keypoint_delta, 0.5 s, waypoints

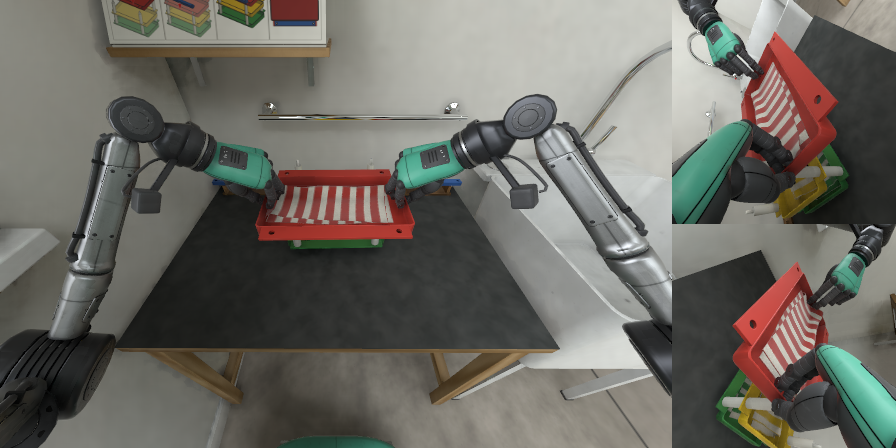R 139 280 371, -2 90 43, -100 -1 -3, 0, tips 15 40 124, 25 53 126, 6 53 125, -10 43 56, -22 42 51. L -147 280 367, -2 91 42, -100 1 -6, 0, tips 15 -43 124, 24 -56 126, 6 -57 124, -10 -42 56, -22 -42 50. Base. Head 0 33. Camera 512, 0 68 73, 100 0 0

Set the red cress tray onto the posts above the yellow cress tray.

R500500500501499500501499500t501516494i496488495m500495498r500500500l501499501 L500500500495499500504499500t502484493i498509497m500506497r500501501l501501500 B520500501
